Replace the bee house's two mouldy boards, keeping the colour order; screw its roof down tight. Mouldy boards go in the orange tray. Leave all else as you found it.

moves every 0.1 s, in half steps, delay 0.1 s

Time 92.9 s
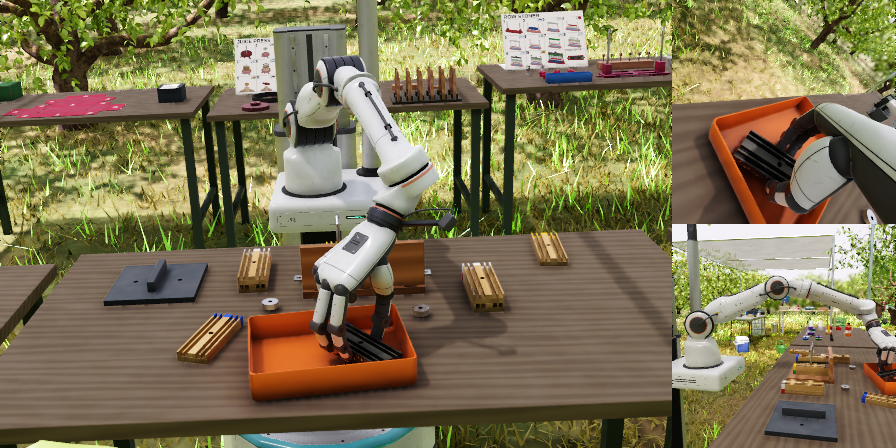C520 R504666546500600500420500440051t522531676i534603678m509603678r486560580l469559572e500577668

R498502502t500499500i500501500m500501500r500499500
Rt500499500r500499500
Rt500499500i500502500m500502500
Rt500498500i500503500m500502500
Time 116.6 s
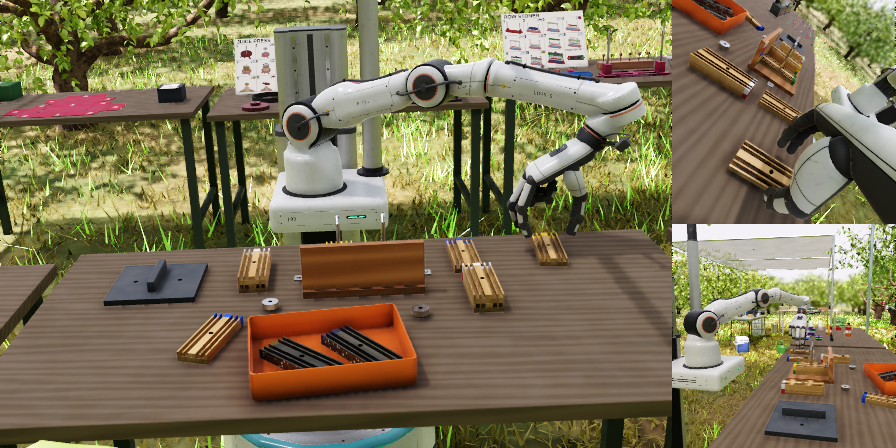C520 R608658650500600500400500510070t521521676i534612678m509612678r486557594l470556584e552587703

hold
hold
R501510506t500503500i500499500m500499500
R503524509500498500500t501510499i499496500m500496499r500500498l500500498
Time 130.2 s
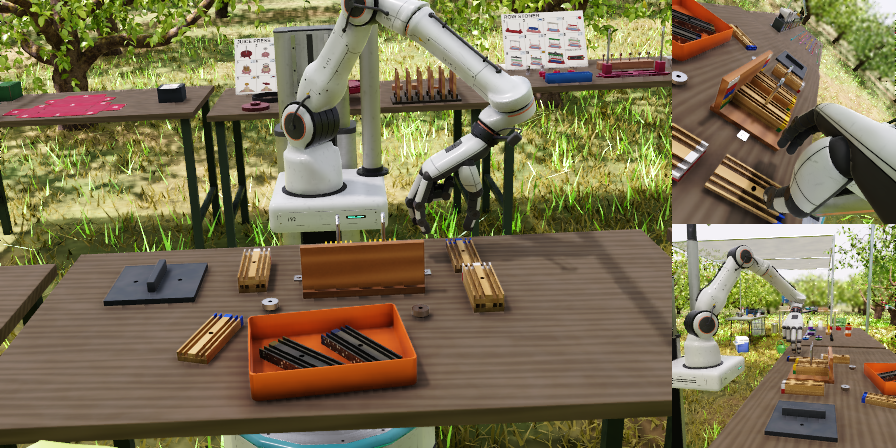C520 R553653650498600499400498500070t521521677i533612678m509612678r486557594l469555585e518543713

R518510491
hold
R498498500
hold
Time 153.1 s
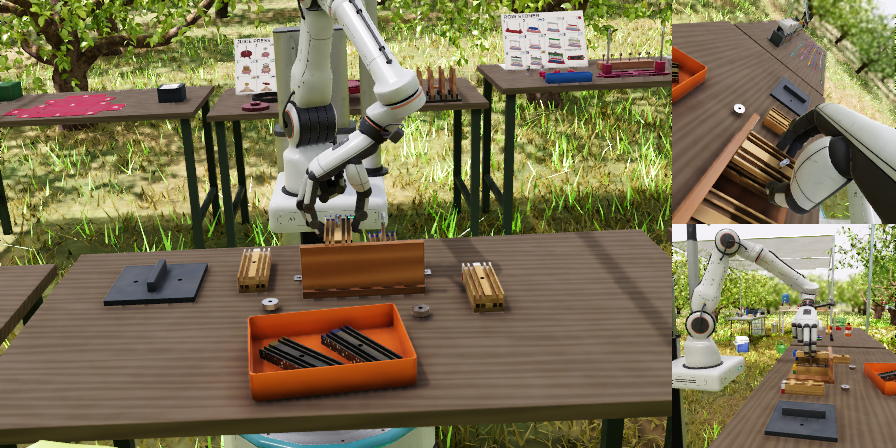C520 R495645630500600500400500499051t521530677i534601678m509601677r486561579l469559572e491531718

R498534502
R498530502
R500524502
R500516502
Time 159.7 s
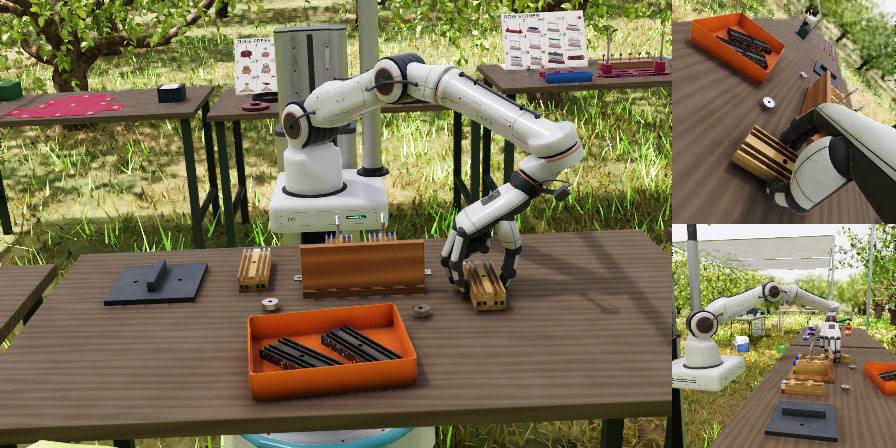C520 R565666602500600500400500500051t522531676i534602678m509603678r486557587l470557578e532580684

R493458507r500501496l500501497
R486438510
R470422517r499501496l500501497
R457414527
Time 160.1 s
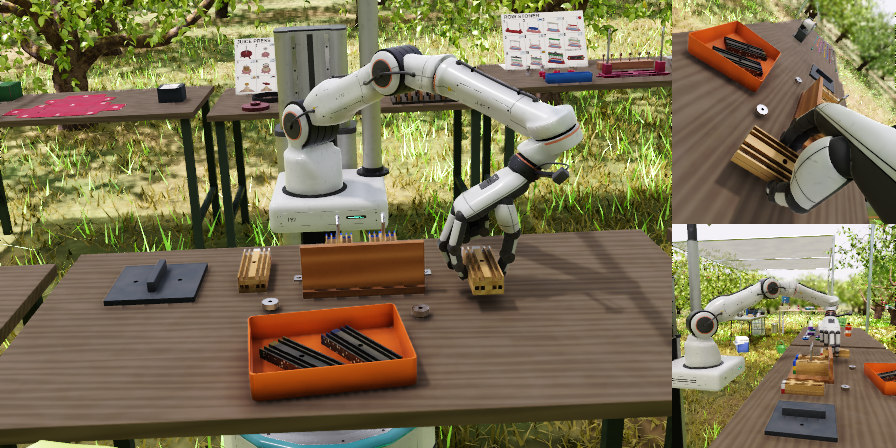C520 R564657603500600500400500500051t522531676i534602678m509603678r486558583l470558575e530574685

R443418536
R431428542502500500500r500502499l500501499
R422440547
R420448550
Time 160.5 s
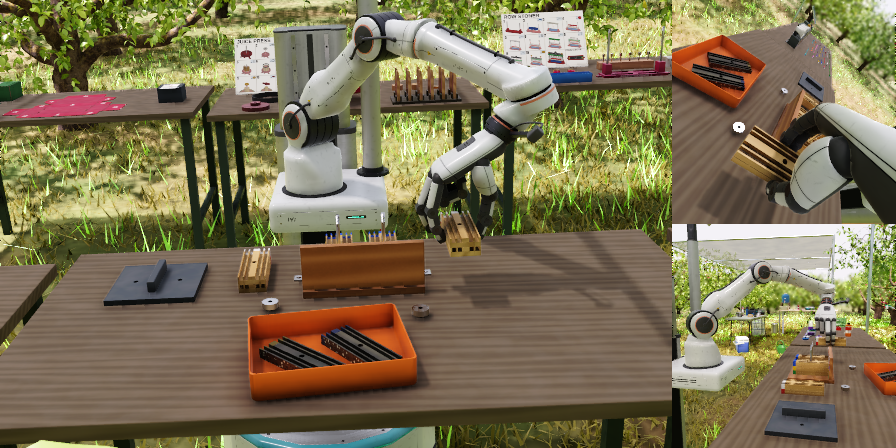C520 R552640610501600499400501500051t522531676i534602678m509603678r486559580l469559573e520556694

R417458552
R413464553
R413474553
R417482552
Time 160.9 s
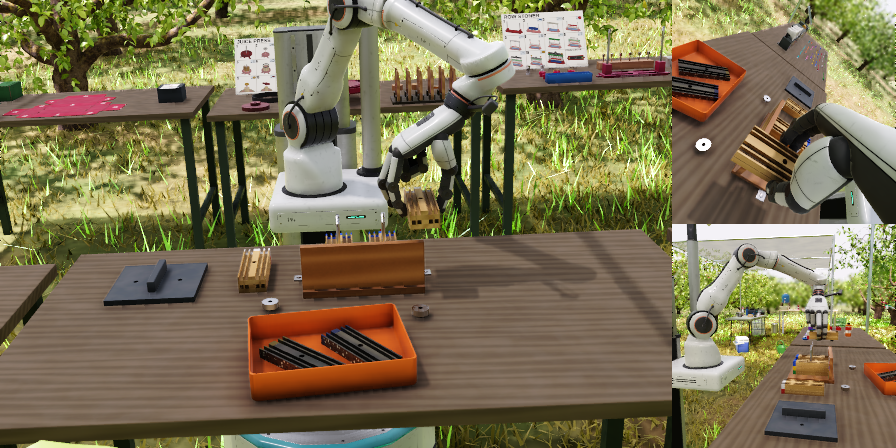C520 R535631620501600499400501500051t522531676i534602678m509603678r486560580l469560572e507540707

R431496542
R450508532
R472512517
R489510506
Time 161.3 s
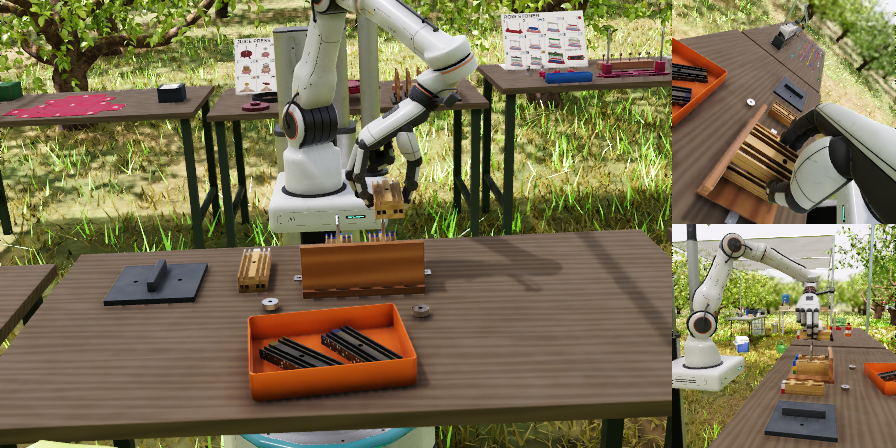C520 R520630629501600500400501500051t522531676i534602678m509603678r486560580l469560572e498533717

hold
R498502502
hold
hold
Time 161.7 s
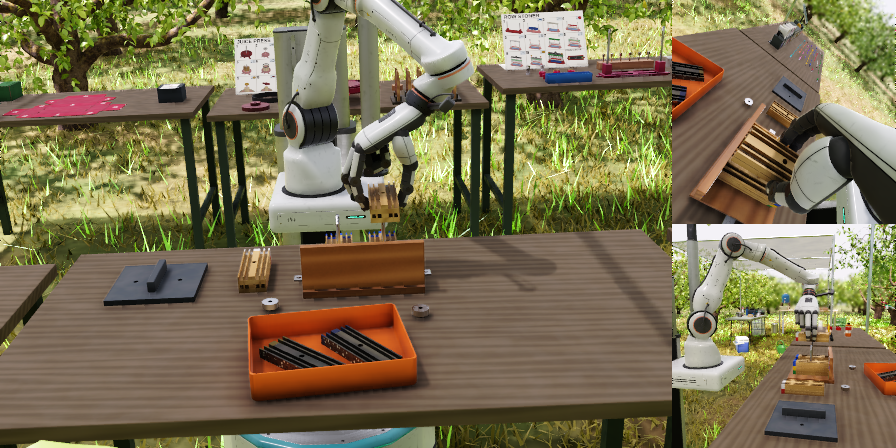C520 R519631630500600500400500500051t522531676i534602678m509603678r486560580l469560572e498533717

hold
hold
hold
R496496501
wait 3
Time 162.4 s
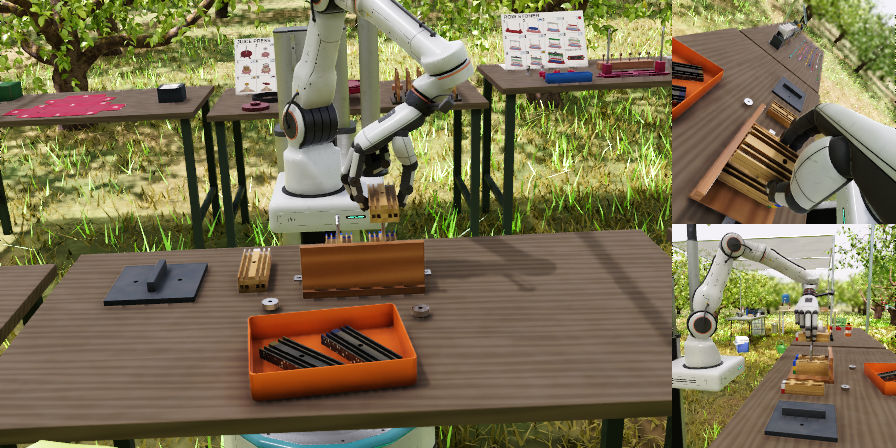C520 R519631630500600500400500500051t522531676i534602678m509603678r486560580l469560572e497533717

R498500502
R498504502498498500500
R498506502
R498506502
R498508502
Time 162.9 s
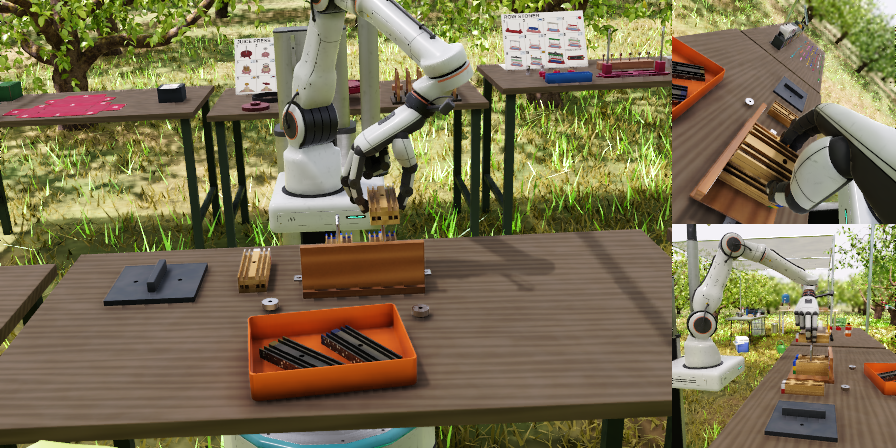C520 R519632630500600500400500499051t522531676i534602678m509603678r486560580l469560572e497533717

R498508502
R498508502
R498510502
R498510502
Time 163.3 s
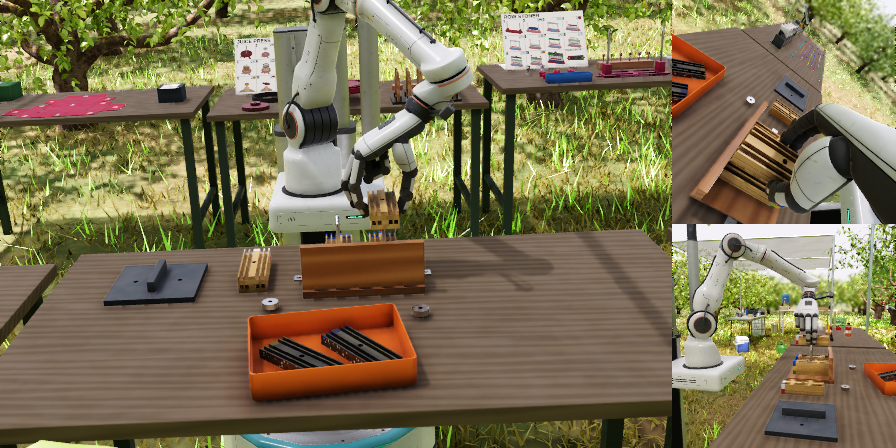C520 R519635630500600499400500499051t522531676i534602678m509603678r486560580l469560572e498534716

R497508504
R497508504
R498508502
R498508502
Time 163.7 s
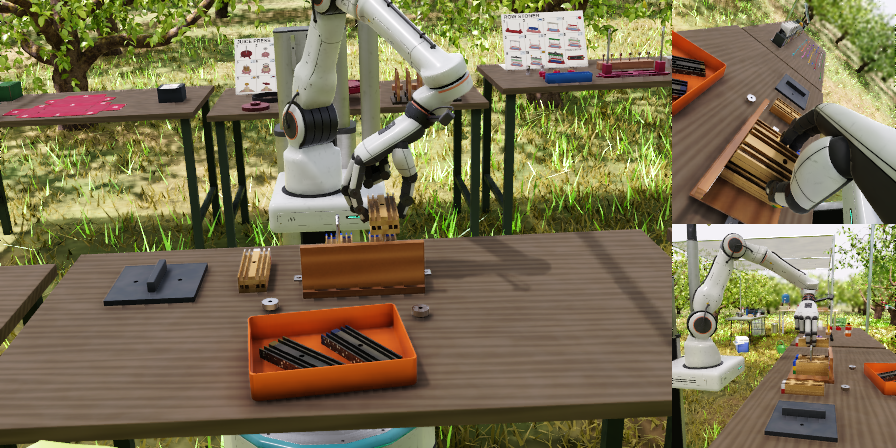C520 R519638630500600500400500499051t522531676i534602678m509603678r486560580l469560572e498534716

R497508504
R497506504
R497508504t500522495m499489497r499501499
R497510504
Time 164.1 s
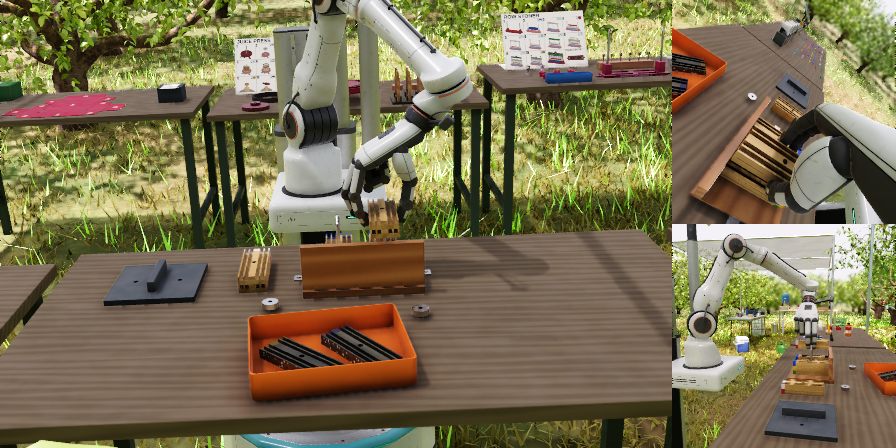C520 R519640630500600499400500499051t522531676i534602678m509603678r486560580l469560572e499534715

R497508504
R497508504
R497508504
R497508504
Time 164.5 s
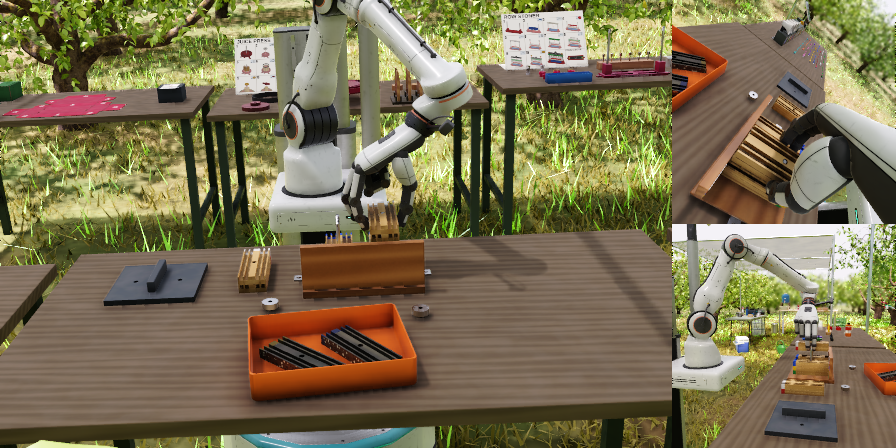C520 R518642630500600499400500499051t522531676i534602678m508603678r485561579l469560572e499535714

hold
R499500504
hold
hold
R497508504
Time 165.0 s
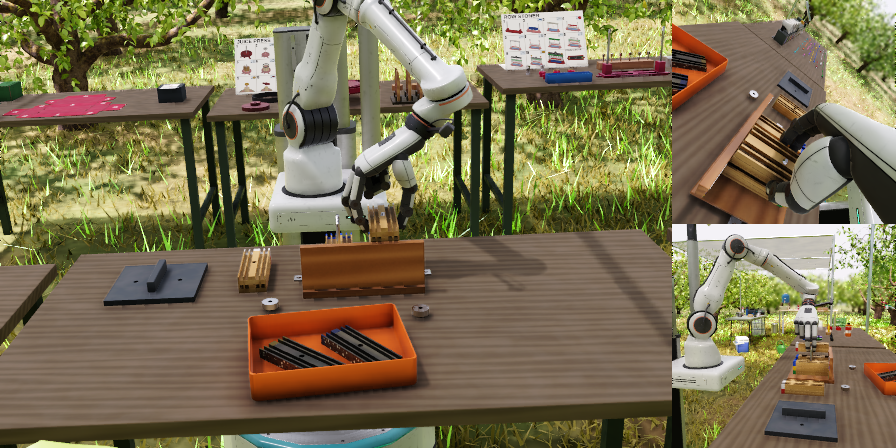C520 R518643630500600499400500499050t522531676i534602678m508603678r485561579l469560572e499535714

R498518502
R498524502
R498522502
R498514502
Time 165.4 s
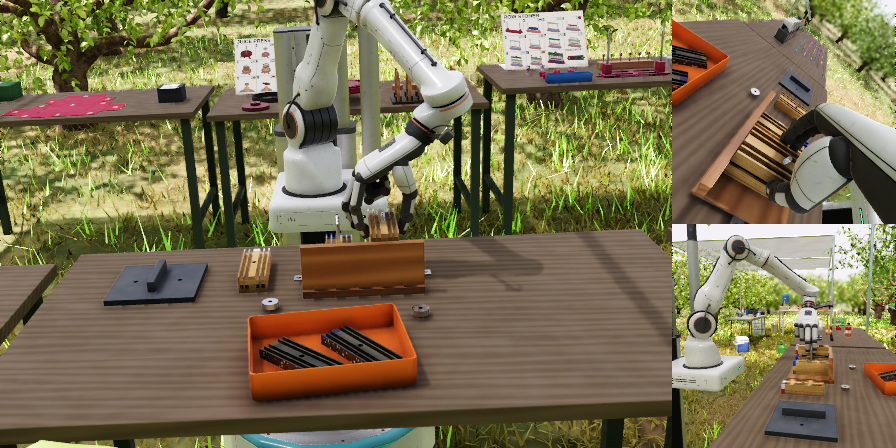C520 R518647630500600500400500499050t521531676i533602678m508603678r485561579l468560572e500536713

R498508502t501517497i500491498m500492498
R498504502t500506499i500497499m500497499
Rt500499500i500501500m500501500
R497498504t500499500i499502500m500501500
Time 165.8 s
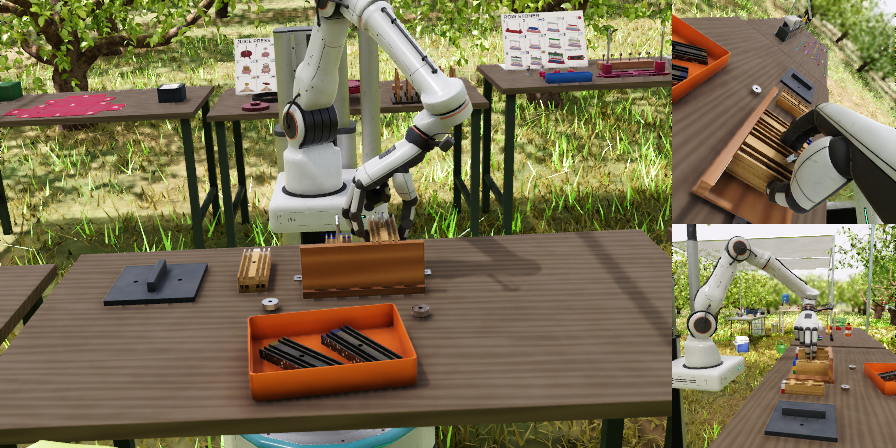C520 R518650630500600499400500499051t521530677i534602678m509603678r485561579l468560572e501536712

Rt500499500i500502500m500502500
R498498502t500498500i500502500m500502500
Rt500495500i500505500m500506500r500499502l500499502
Rt500493500i500506500m500506500l500500504
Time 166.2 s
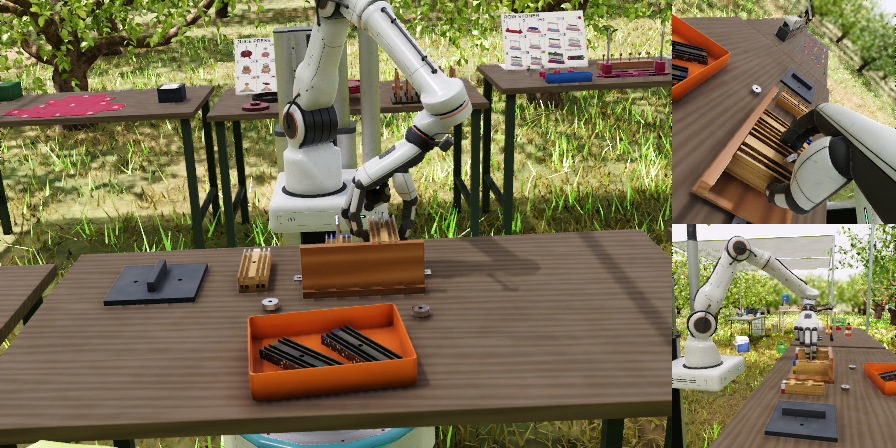C520 R518650630500600499400500499056t521528677i534605678m509605678r485561579l469560572e501536712

Rt500495500r500497509l501498505
Rr500498506l502497508
Rl501498505
R498490502r501498505l500500504
